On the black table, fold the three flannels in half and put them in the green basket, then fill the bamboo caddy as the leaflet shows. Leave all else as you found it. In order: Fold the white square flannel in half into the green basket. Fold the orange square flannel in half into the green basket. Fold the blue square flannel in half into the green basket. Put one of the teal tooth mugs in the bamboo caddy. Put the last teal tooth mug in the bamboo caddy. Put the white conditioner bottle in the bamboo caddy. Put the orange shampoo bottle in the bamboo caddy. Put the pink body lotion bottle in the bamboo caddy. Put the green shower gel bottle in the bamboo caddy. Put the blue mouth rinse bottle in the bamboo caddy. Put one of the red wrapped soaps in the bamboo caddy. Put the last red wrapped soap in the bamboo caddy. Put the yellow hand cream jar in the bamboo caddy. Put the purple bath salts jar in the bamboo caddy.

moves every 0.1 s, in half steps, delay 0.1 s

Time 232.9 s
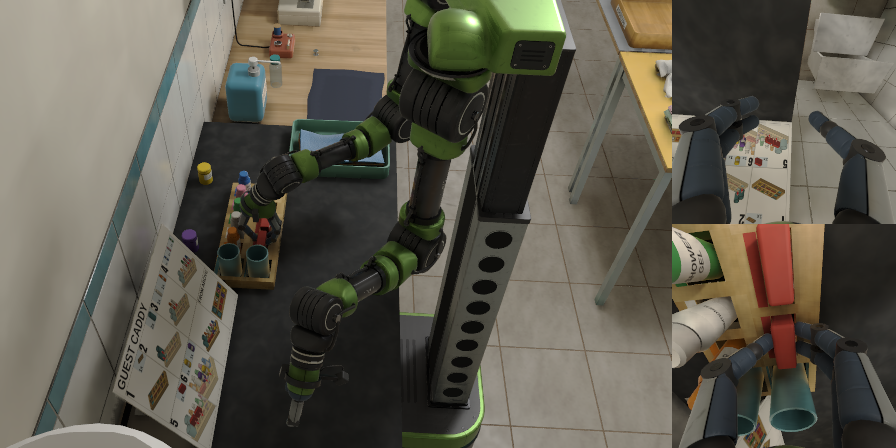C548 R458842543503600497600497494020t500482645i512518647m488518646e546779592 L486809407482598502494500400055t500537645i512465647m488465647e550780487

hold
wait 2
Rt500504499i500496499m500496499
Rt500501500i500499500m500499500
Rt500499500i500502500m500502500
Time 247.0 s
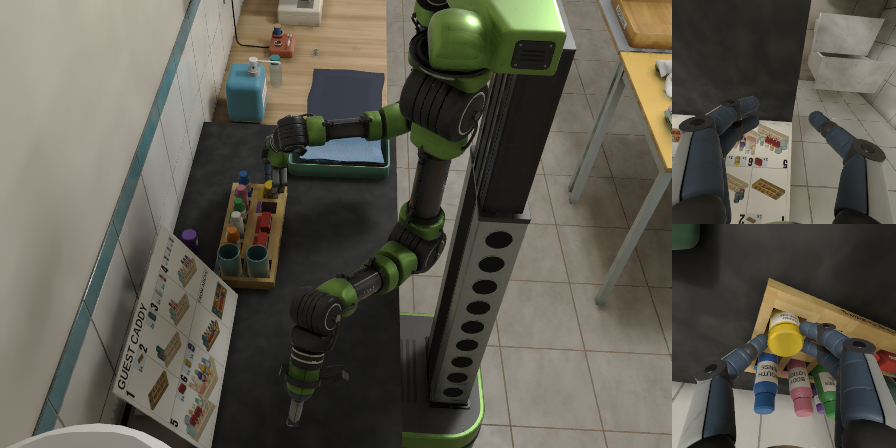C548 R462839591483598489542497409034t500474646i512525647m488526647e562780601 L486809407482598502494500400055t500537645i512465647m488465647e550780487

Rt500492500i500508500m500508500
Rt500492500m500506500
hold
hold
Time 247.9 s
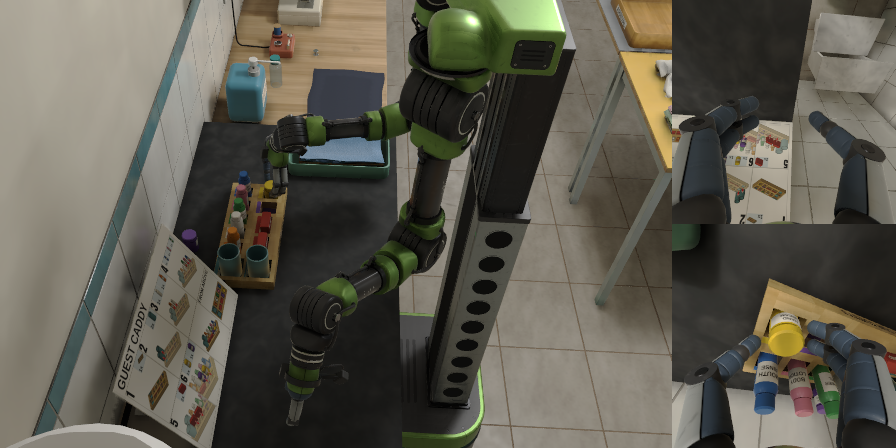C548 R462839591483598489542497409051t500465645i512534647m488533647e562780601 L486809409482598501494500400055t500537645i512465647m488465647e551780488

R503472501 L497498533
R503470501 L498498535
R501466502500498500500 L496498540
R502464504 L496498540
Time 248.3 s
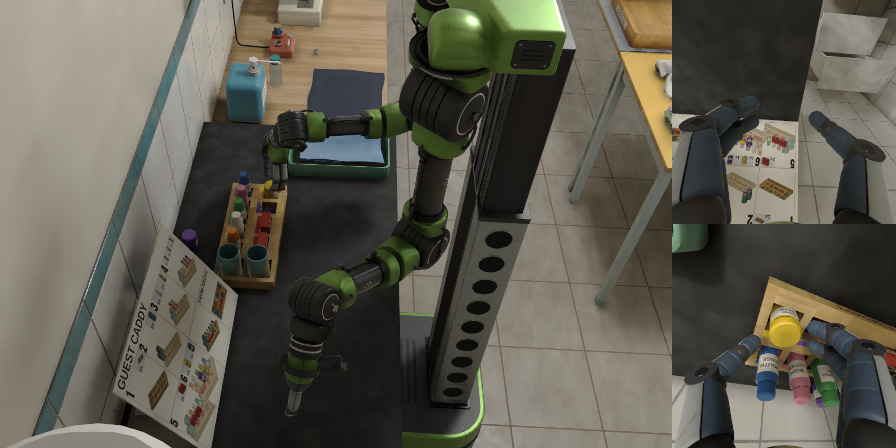C548 R462834591483598489541497409051t500465645i512534647m488533647e562780601 L485809414482598501494500400055t500537645i512465647m488465647e553780491

R502462508501498502500t500499500i500501500m500501500 L496498545499500498500
R506462515 L496498549
R509462522 L496498554
R513464529502500499500t500499500i500501500m500501500 L496496558
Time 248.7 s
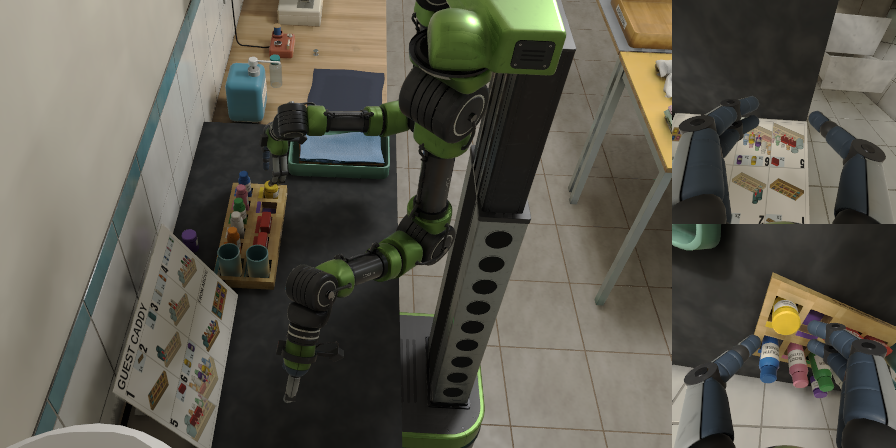C548 R462828592483598489542497409052t500465645i512534647m488534647e563780601 L484809422483599501494500400055t500537645i512465647m488465647e557780494

R515466533t500499500i500501500m500501500 L494496564
R517468538504502498500 L494496571
R517470543t500499500i500501500m500501500 L491496579
R520472548504504498500m500501500 L488494587
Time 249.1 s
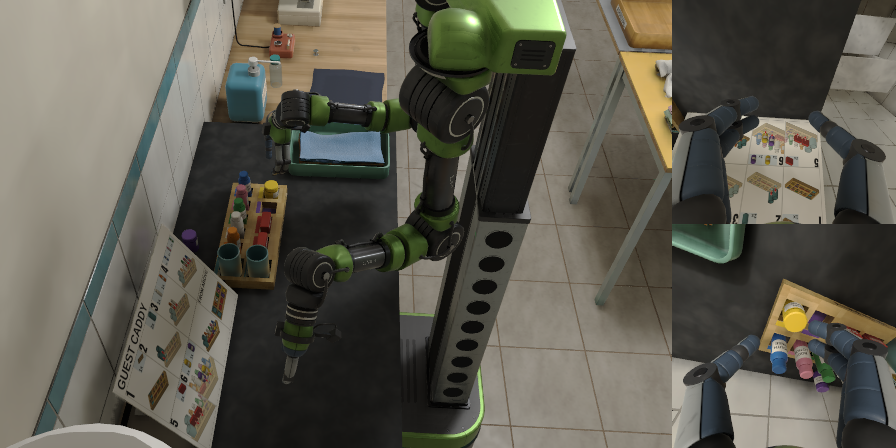C548 R464823597483598490542498409054t500464645i512535647m488535647e565780601 L482808431483599501494500400055t500537645i512464647m488465647e560779496

R517472552504504498500 L484494596501502502500
R517472554505504497500 L478496606501504502500
R513472556 L468498613501506502500
R511474557504502498500 L462500618503508501500
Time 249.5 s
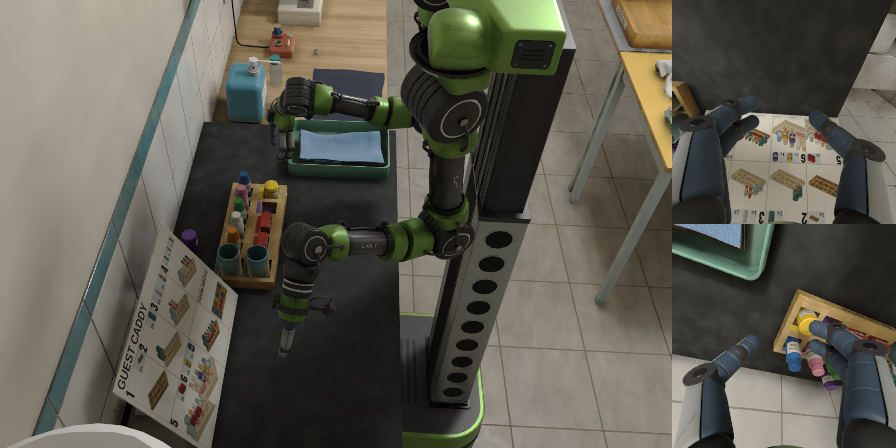C548 R467817607484599493539499408055t500464645i512535647m488535647e567779601 L479807450482598501493499400055t500537645i512464647m488465647e567778495

R510476555504502498500 L456504621502510499500
R509478554504504498500 L456506624502510499500
R511480553501504497500 L456508626502510499500
R512482550 L459508627502510499500
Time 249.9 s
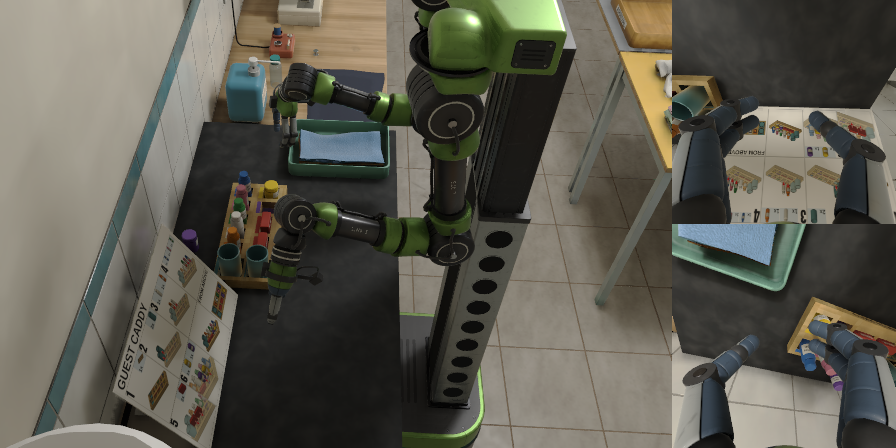C548 R468814615485599494538500408055t500464645i512535647m488535647e567779600 L472808468483599501488499401055t500537645i512464647m488465647e566779491

R512484550499504498500 L461510626501510497500
R511484548 L461508626502510499500
R512486546500504500500 L456508624503510501500
R511486544500504500500 L449508620502508504500
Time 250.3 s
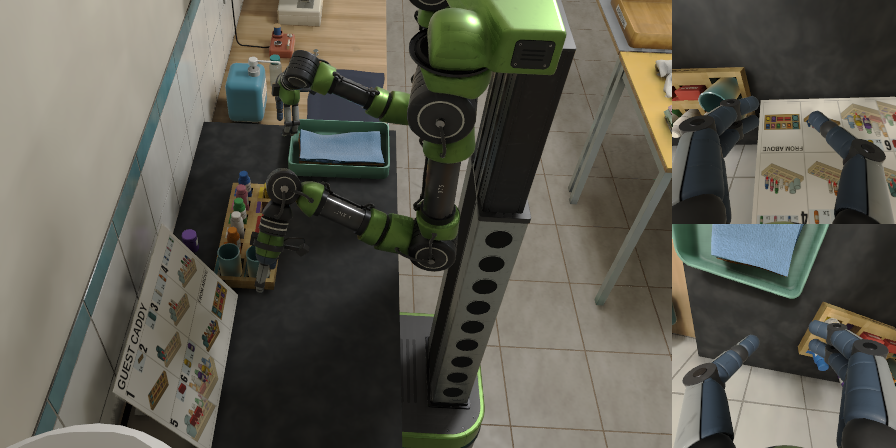C548 R470811625486599494536499407055t500464645i512535647m488535647e566779599 L464810493484599502482499402055t500537645i512464647m488465647e555780489

R510486542500504500500 L441510613502508504500
R509488540500504500500 L432514604504508503500
R508488538501504502500 L426516596504508503500
R508488538 L422516589504508503500
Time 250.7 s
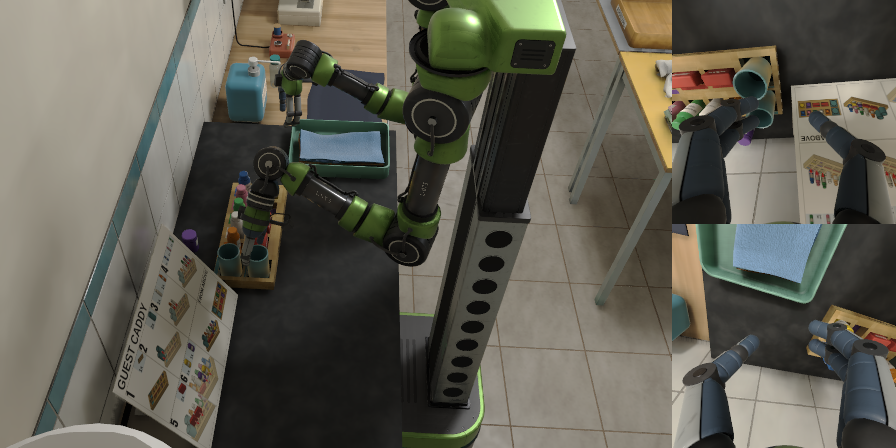C548 R471809632486599494534499406055t500464645i512535647m488535647e565780598 L453812512482598504477499403055t500537645i512464647m488465647e542779494

R508488537499504503500 L423516587501508502500
R509488536 L423516582501508502500
R508490534499504503500 L425516577500508500500
R507490532 L426516571
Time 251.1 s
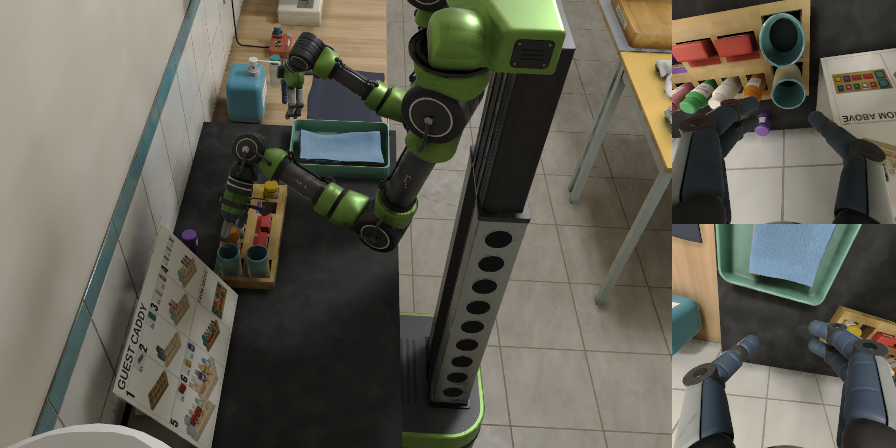C548 R473807639485599494532499405055t500464645i512535647m488535647e563780598 L439815527482598505473500404055t500537645i512464647m488465647e528776503

R507490532501504502500 L426516562502504499500
R507490530 L424518554500504500500
R506492524501502502500 L425520543
R505496513 L431522536500504500500
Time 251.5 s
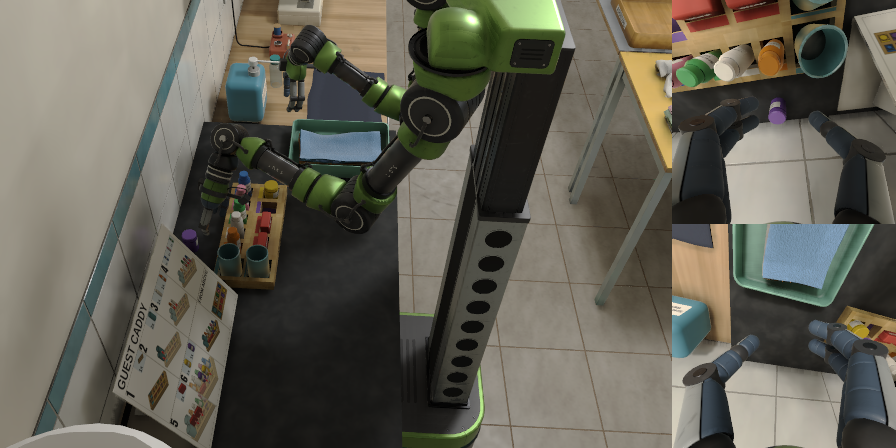C548 R473805645484599494530499405055t500464645i512535647m488535647e562780598 L426819538483598505470500405055t500537645i512464647m488465647e514770511

L439526527
L447530520
L459536512
L470538507
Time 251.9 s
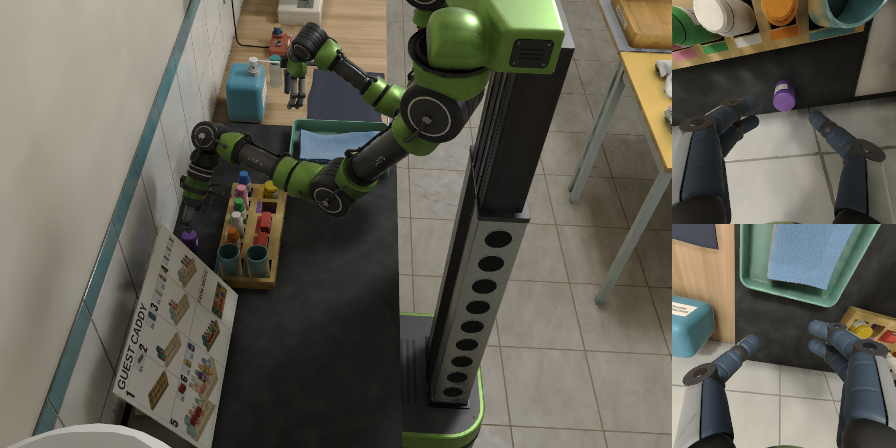C548 R473805646483598494530500405055t500464645i512535647m488535647e562780598 L415824543484599505469500405055t500537645i512464647m488465647e505763516

L479536504
L487532500
L493526499
hold
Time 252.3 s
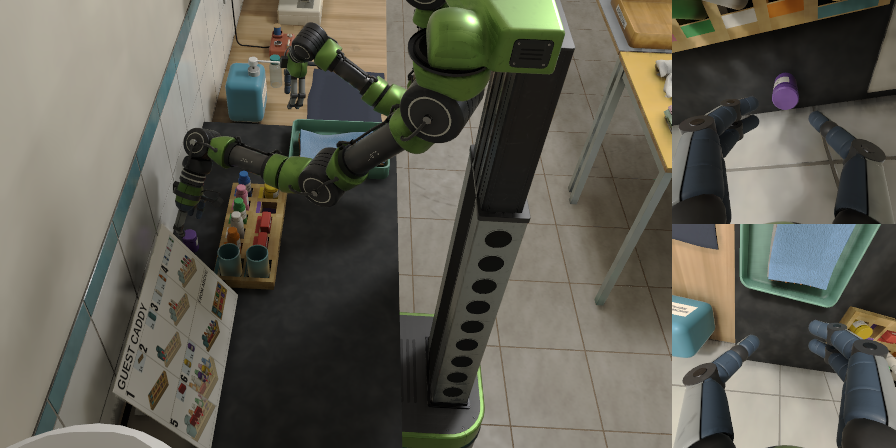C548 R473805646483598494530500405055t500464645i512535647m488535647e562780598 L411830544483598505469500405055t500537645i512464647m488465647e501760517

hold
hold
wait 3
R500498496 L502498495
hold
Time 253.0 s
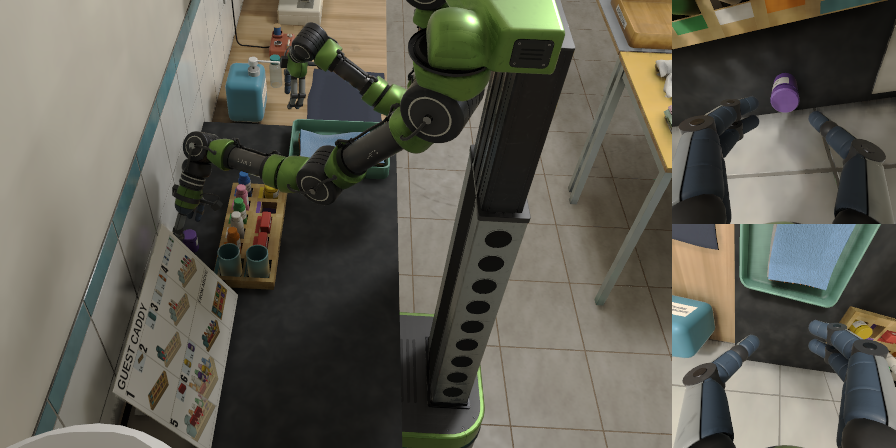C548 R474805646483598494530500405055t500464645i512535647m488535647e562780598 L411832544483598505469500405055t500537645i512464647m488465647e500760518

hold
hold
hold
L501508497
L500516496
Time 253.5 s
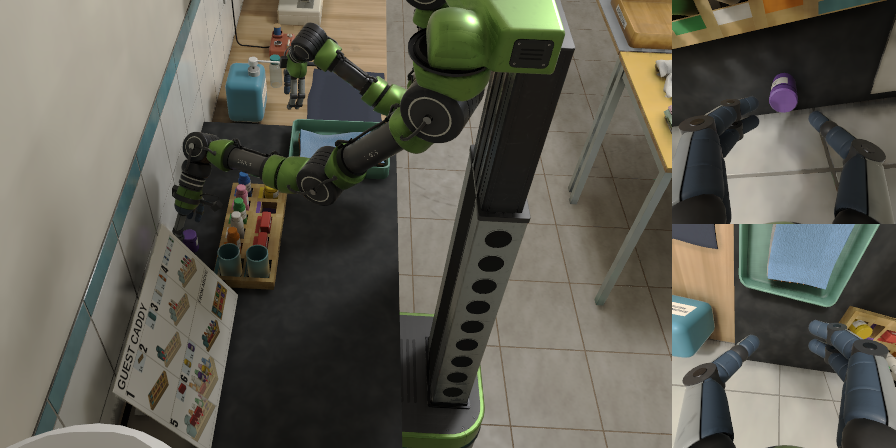C548 R473805646483598494530500405055t500464645i512535647m488535647e562780598 L411832544483598505469500405055t500537645i512464647m488465647e501760517

L499524494
L500530496
L501530497
L502528499
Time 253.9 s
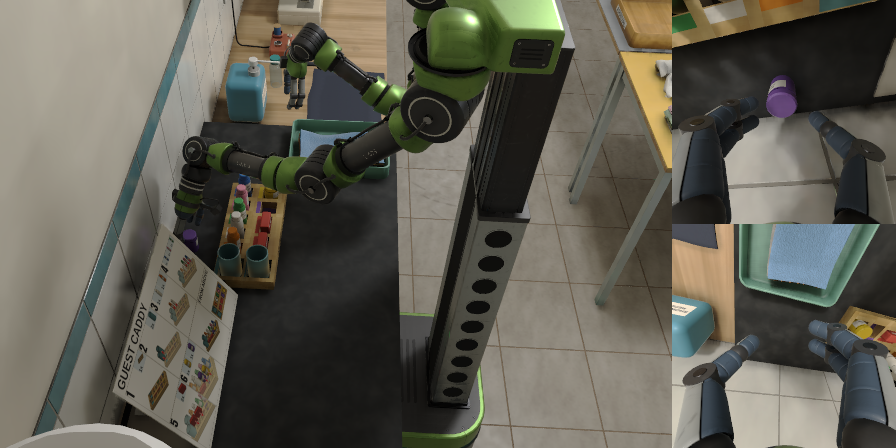C548 R473805646483598494530500405055t500464645i512535647m488535647e562780598 L410836543483598505469500405055t500537645i512464647m488465647e499759518

L502524499
R504498498 L504520498
L503512496
hold
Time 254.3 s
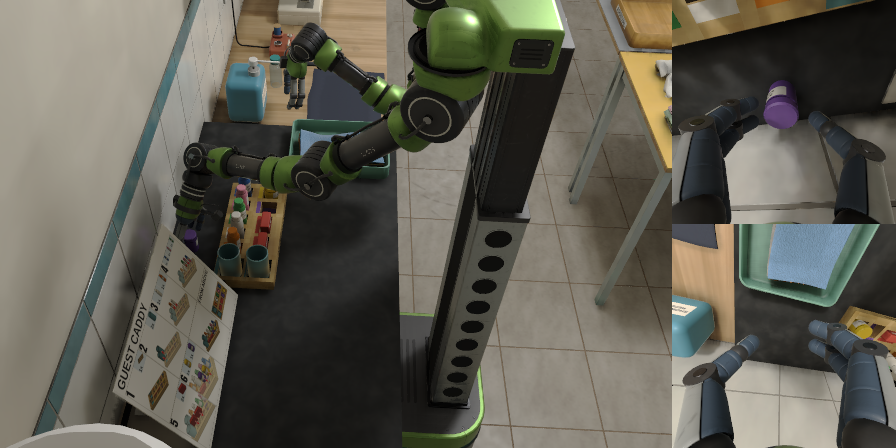C548 R473805646483598494530500405055t500464645i512535647m488535647e562780598 L410841543483598505469500405055t500537645i512464647m488465647e497757519

hold
hold
Lt500496500i500504500m500504500
Lt500495500i500505500m500505500
Lt500495500i500505500m500505500
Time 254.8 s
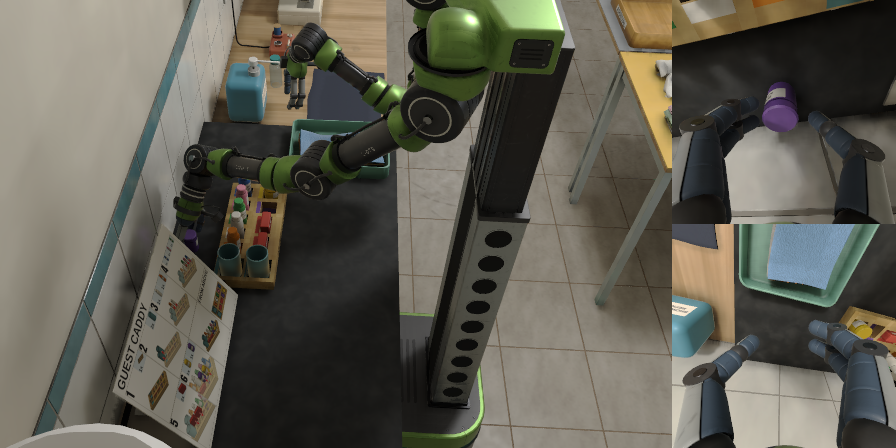C548 R473805646483598494530500405055t500464645i512535647m488535647e562780598 L410841543483598505469500405052t500535645i512466647m488466647e497757519

Lt500495500i500505500m500505500
Lt500495500i500505500m500505500
Lt500495500i500505500m500505500
Lt500495500i500505500m500505500
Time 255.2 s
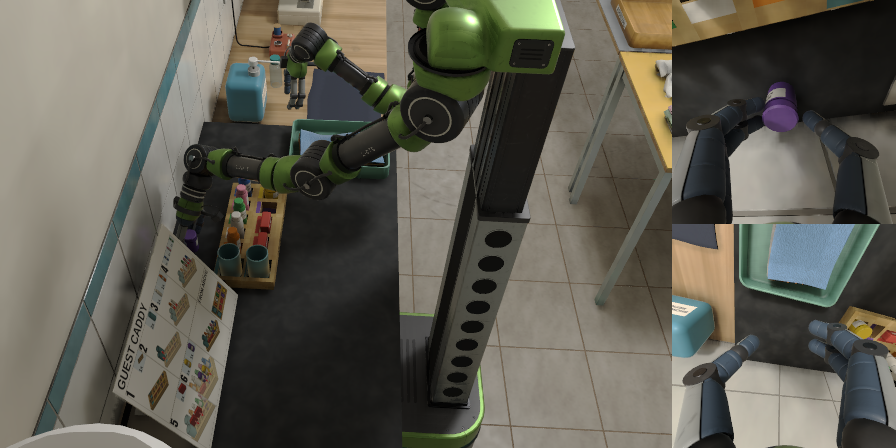C548 R473805646483598494530500405055t500464645i512535647m488535647e562780598 L410841543483598505469500405041t500529645i512472647m488472647e497757519

Lt500495500i500505500m500505500
Lt500495500i500505500m500505500
Lt500499500i500501500m500501500
Lt500496499i500503499m500503499
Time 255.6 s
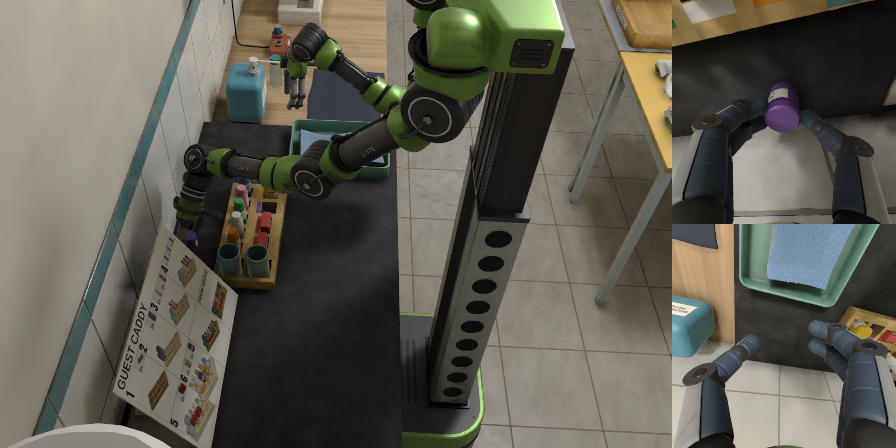C548 R473805646483598494530500405055t500464645i512535647m488535647e562780598 L410841543483598505469500405034t500526646i512475647m488475647e497757519

Lt500492497i500506498m500506498
Lt500490497i500508498m500508498
hold
Li500509498m500508498
hold
Lt500491497i500508498
hold
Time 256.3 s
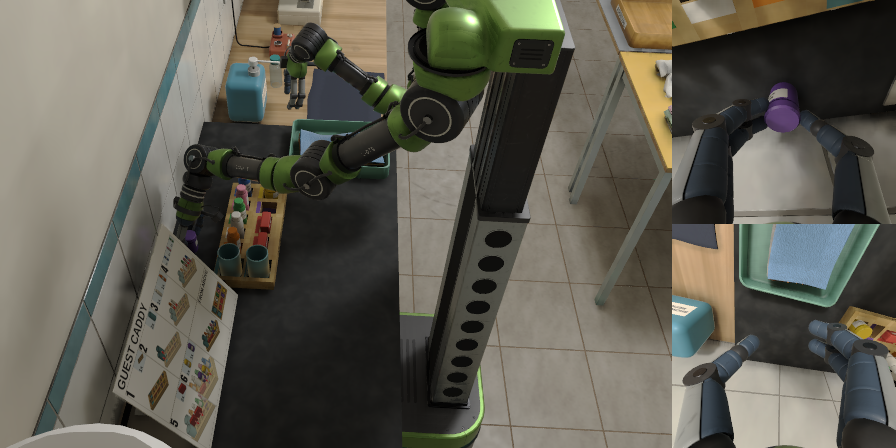C548 R473805646483598494530500405055t500464645i512535647m488535647e562780598 L410841543483598505469500405031t500524645i512476647m488476647e497757519

hold
L504488498
L504478498
L504466500501500502500
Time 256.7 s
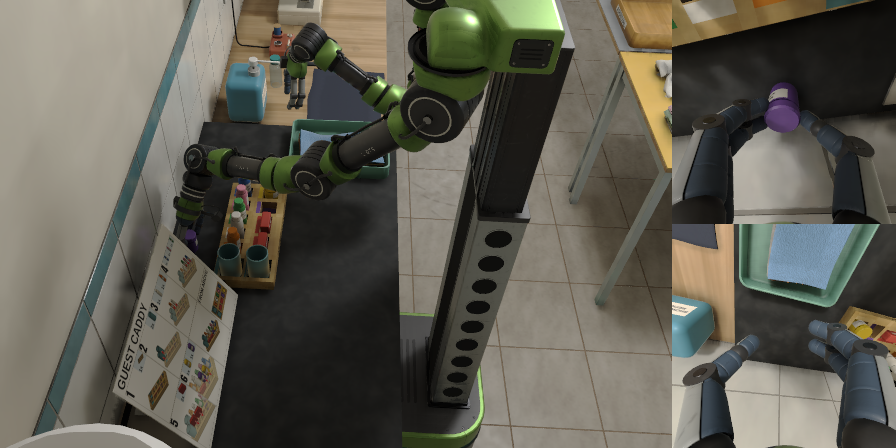C548 R473805646483598494530500405055t500464645i512535647m488535647e562780598 L410840543483598505469500405031t500524645i512476647m488476647e498758518

L507462501
L509454500503502501500
L512448501
L515444503500506500500
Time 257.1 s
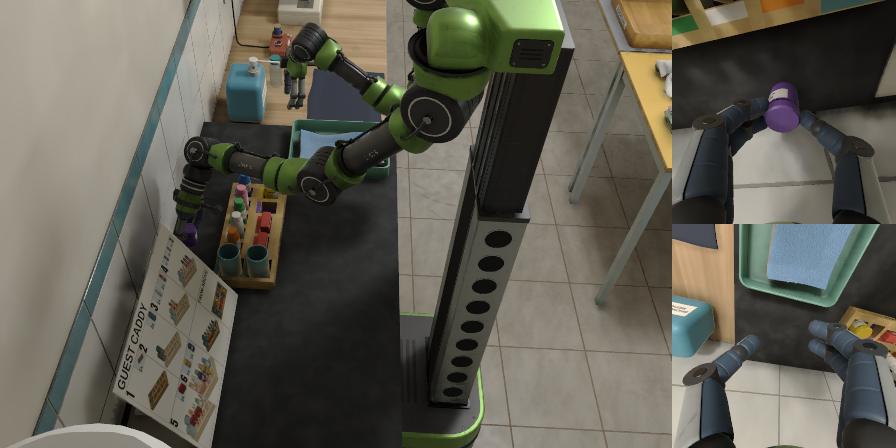C548 R473805646483598494530500405055t500464645i512535647m488535647e562780598 L411833543483598506468501405031t500524645i512476647m488476647e502761517

L518440509500508500500
L524440512499510498500
L526438516499512498500
L533438521500516500500
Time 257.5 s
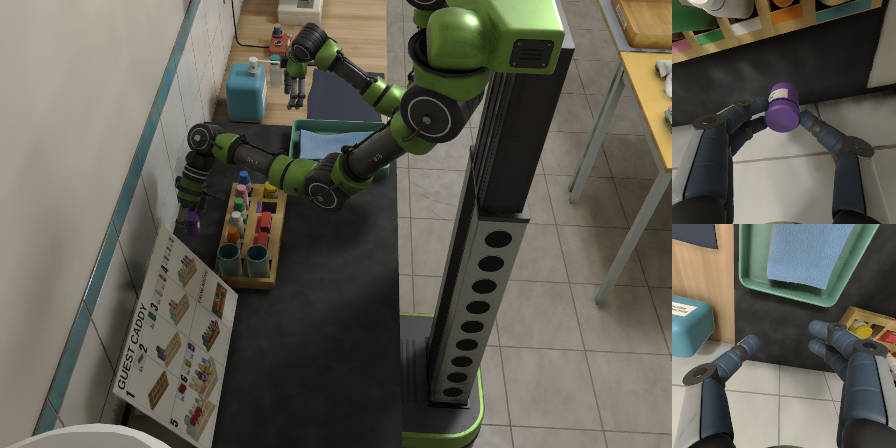C548 R473805646483598494530500405055t500464645i512535647m488535647e562780598 L415823546483598507463500407031t500524645i512476647m488476647e506764516

L539440527501522502500
L547446534502526504500
L553452538502530504500
L561460541501532502500
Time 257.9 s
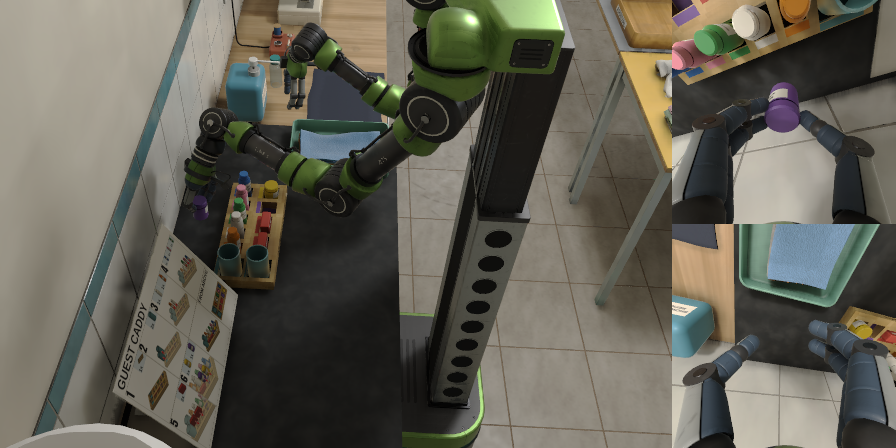C548 R473805646483598494530500405055t500464645i512535647m488535647e562780598 L422813551483598510450500413031t500524645i512476647m488476647e513768515

L567468540501532502500
L572478540500532500500
L575486538499532498500
L578496534498532496500
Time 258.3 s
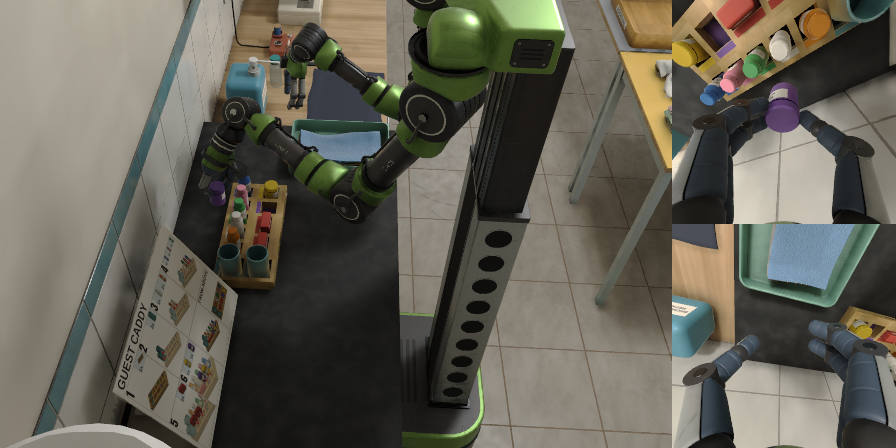C548 R473805646483598494530500405055t500464645i512535647m488535647e562780598 L432809558484598513436500423031t500524645i512476647m488476647e519771514

L579504531497532495500
L579510531497534495500
L575512531500534496500
L570514536501536497500
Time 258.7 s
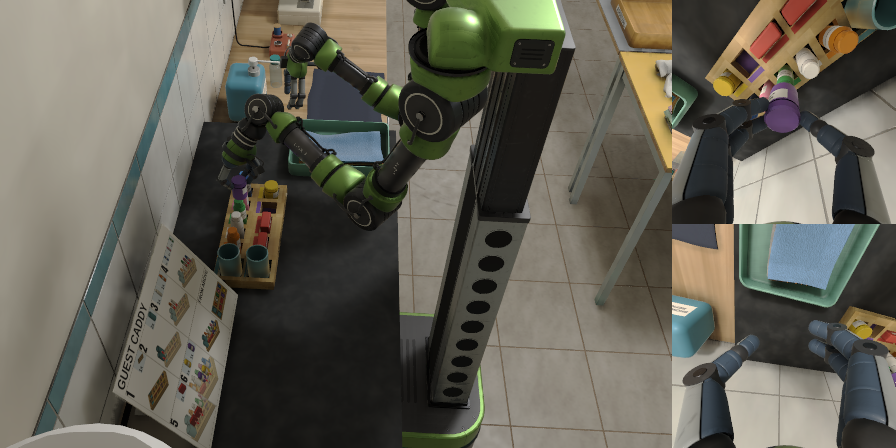C548 R473805646483598494530500405055t500464645i512535647m488535647e562780598 L447810565490599514421500439031t500524645i512476647m488476647e529774511

L566516536502536499500
L559520537501534502500
L550522537504532503500
L541534531504524503500
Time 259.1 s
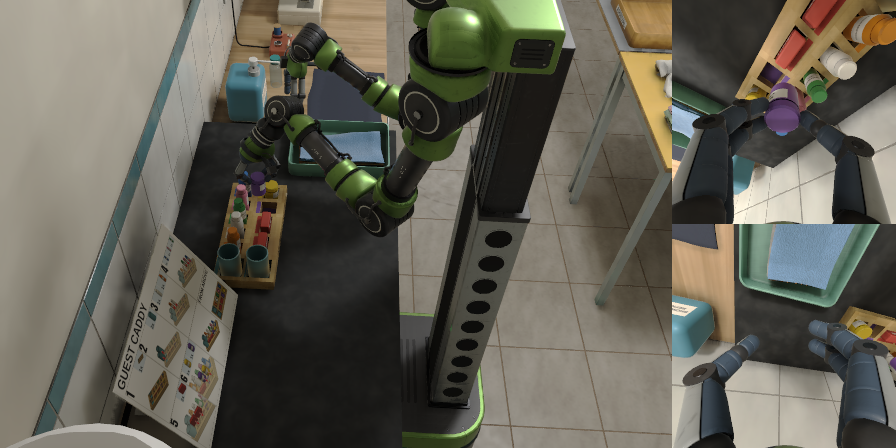C548 R473805646483598494530500405055t500464645i512535647m488535647e562780598 L457814571493598516410501457031t500524645i512476647m488476647e535776508

L527542522503518501500
L518548513
L511546508500506500500
L505542504
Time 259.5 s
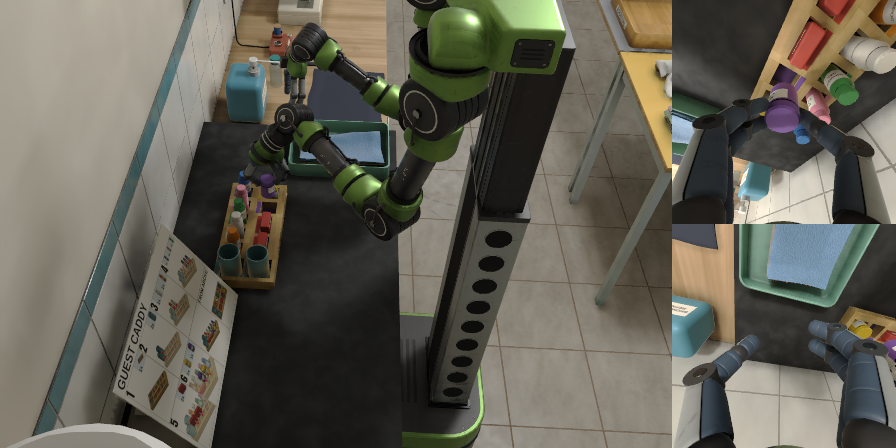C548 R473805646483598494530500405055t500464645i512535647m488535647e562780598 L461821575494598517407501464031t500524645i512476647m488476647e537777507

L501538502
L500534500
L499530498
L499526498
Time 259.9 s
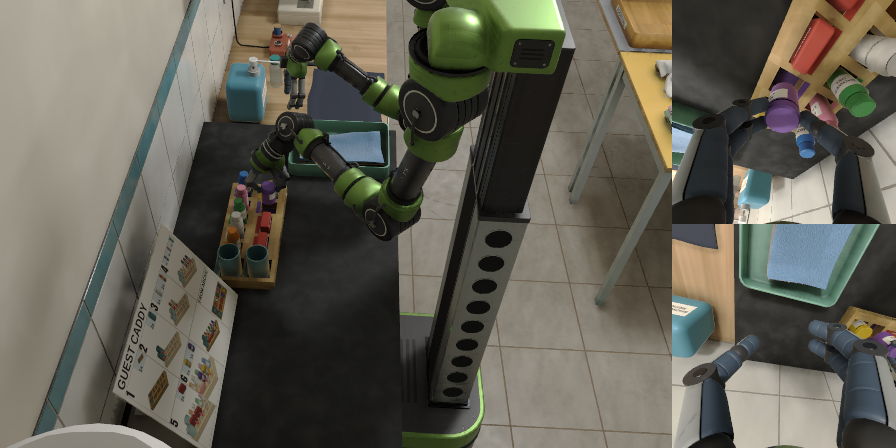C548 R473805646483598494530500405055t500464645i512535647m488535647e562780598 L460828575494598517406500465031t500524645i512476647m488476647e537777507

L500524496
hold
hold
L501500497
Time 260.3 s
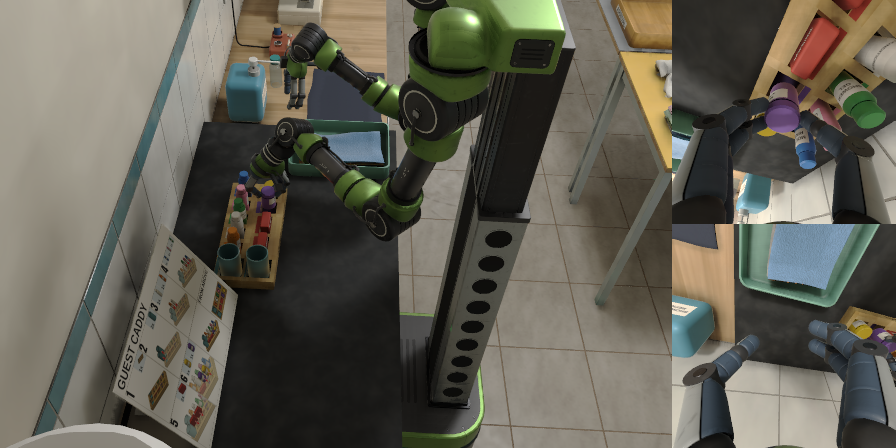C548 R473805646483598494530500405055t500464645i512535647m488535647e562780598 L460831575494598517406500465031t500524645i512476647m488476647e537777507

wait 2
L501500497502500499500
L500502496
L502504495
L502506495
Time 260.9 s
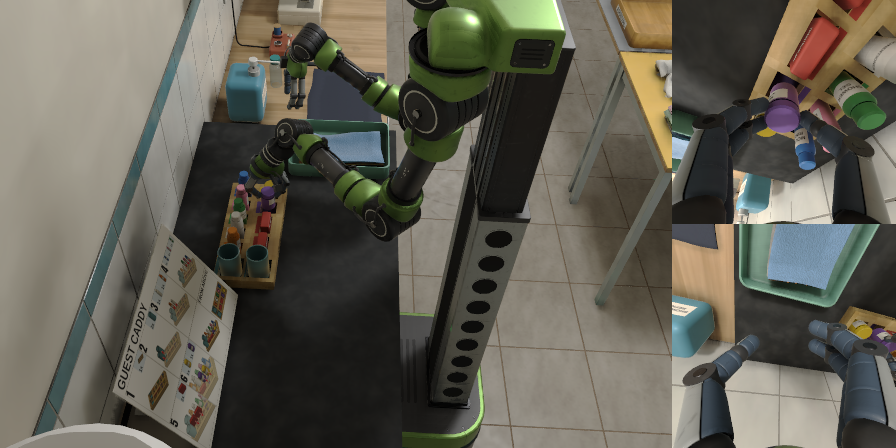C548 R473805646483598494530500405055t500464645i512535647m488535647e562780598 L460831575494598518406501465031t500524645i512476647m488476647e537777506

L503506496
L501506497
L502506499
L502506499
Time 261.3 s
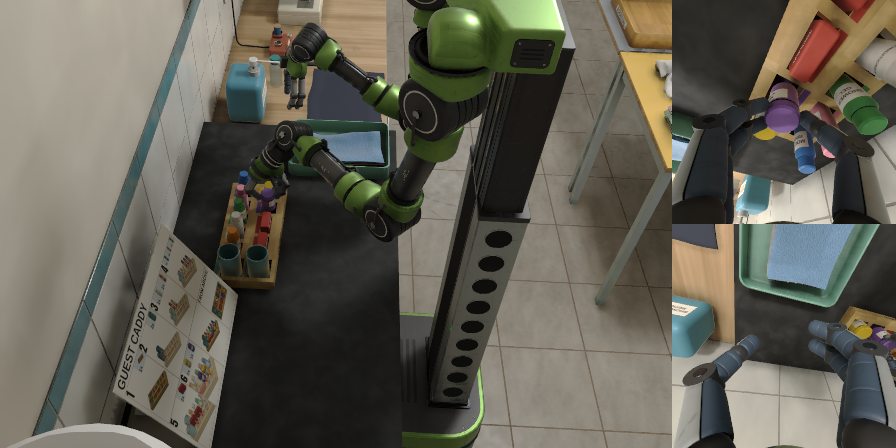C548 R473805646483598494530500405055t500464645i512535647m488535647e562780598 L460833575494598518406501465031t500524645i512476647m488476647e537777506

L502508499
L502510499
L501510497
L501512497
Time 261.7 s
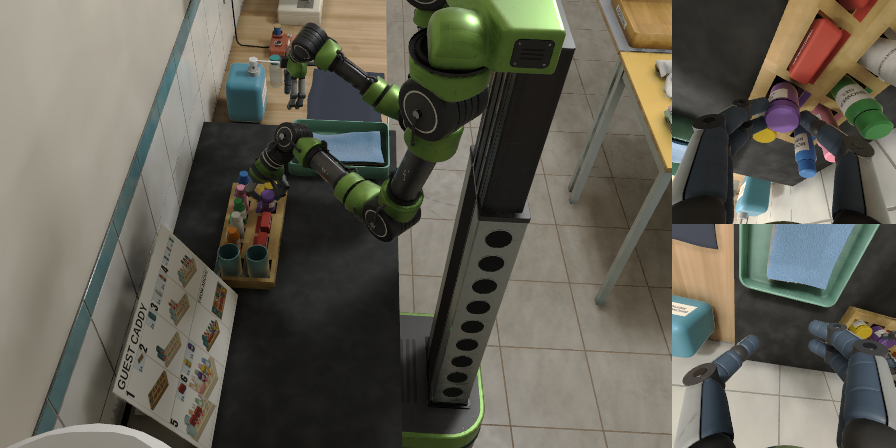C548 R473805646483598494530500405055t500464645i512535647m488535647e562780598 L460835575494598518406501465031t500524645i512476647m488476647e537777506

L501512497
L504514498
L504514498t500492498i500509497m500509497
L504514498
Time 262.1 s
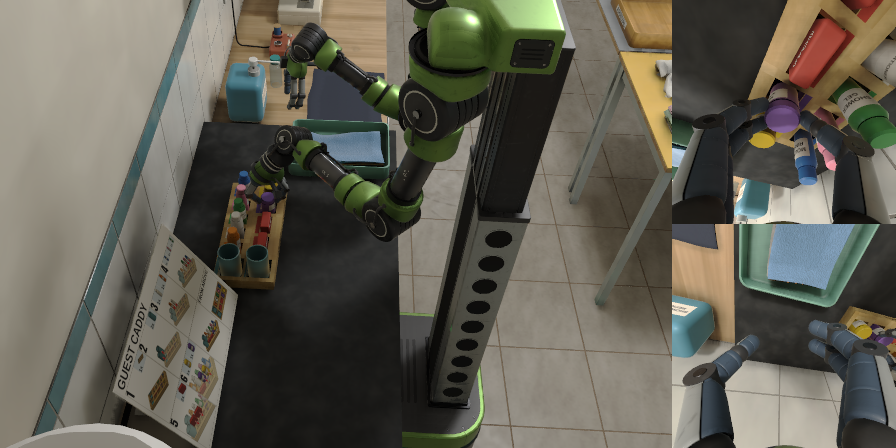C548 R473805646483598494530500405055t500464645i512535647m488535647e562780598 L460837575494598518406501465031t500524645i512476647m488476647e537777506

L502514499
L502510499
L501506497
L501502497
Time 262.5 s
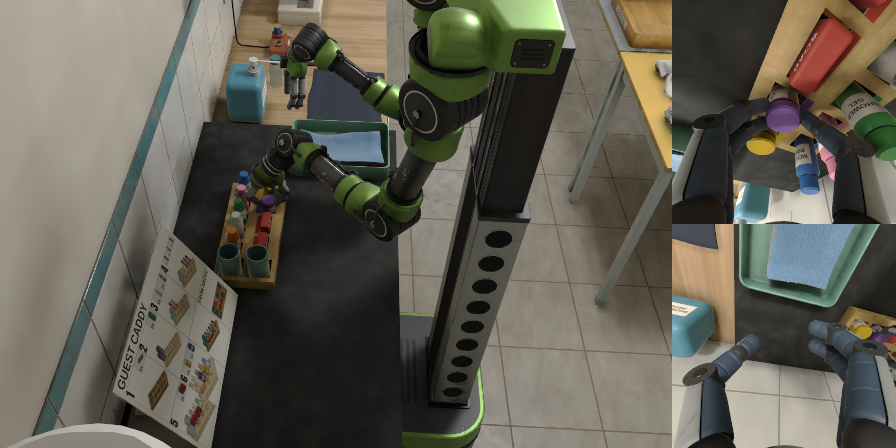C548 R473805646483598494530500405055t500464645i512535647m488535647e562780598 L460839575494598518406501465031t500525645i512477646m488477646e537777507

hold
hold
R501498497 L501502497499500498500t500495499i500504499m500504499
Lt500501500i500501500m500501500
Lt500502500i500499500m500499500
